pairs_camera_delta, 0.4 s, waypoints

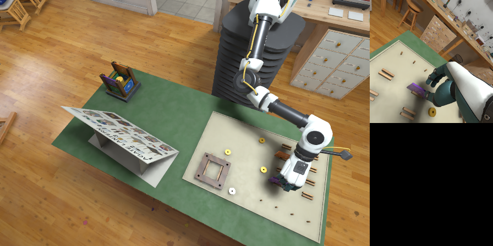R 391 219 693, 4 47 88, -41 81 -41, 15, tips 15 32 124, 24 62 125, 6 62 125, -10 40 66, -21 39 60. Base. Camera 823, -4 -47 -88

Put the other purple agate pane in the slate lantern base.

position x=+1 y=+15 z=+31 rotation rx=+0.2 ry=+0.1 rz=+0.4 thumb thumb_x=+0 thumb_y=+0 thumb_z=+0 middle middle_x=+0 middle_y=+0 middle_z=+0 ring ring_x=+0 ring_y=+0 ring_z=+0 little little_x=+0 little_y=+0 little_z=+0 | base forward=+0 left=+0 turn_left=+0.0
